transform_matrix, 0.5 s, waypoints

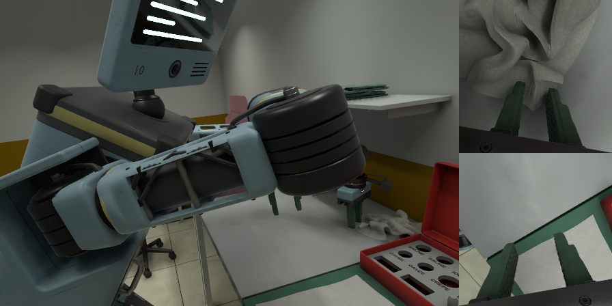R 417 -24 174, 13 6 -99, 99 -3 13, 43. L 660 159 13, 1 0 -100, -80 -60 -1, 25. Base. Camera 295 -644 466, 0 97 -24, 99 -3 -10
right matrix: 0.019 0.992 0.127 0.417 0.998 -0.027 0.063 -0.024 0.066 0.126 -0.990 0.174; gripper: 0.043
left matrix: 0.604 -0.797 0.011 0.660 -0.797 -0.604 -0.002 0.159 0.008 -0.008 -1.000 0.013; gripper: 0.025
base: 0.000 0.000 0.000

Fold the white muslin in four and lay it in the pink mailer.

right matrix: 0.020 0.993 0.114 0.418 0.997 -0.027 0.065 -0.024 0.068 0.112 -0.991 0.174
left matrix: 0.605 -0.797 0.005 0.660 -0.797 -0.605 0.008 0.159 -0.003 -0.008 -1.000 0.011; gripper: 0.017
base: 0.000 0.000 0.001
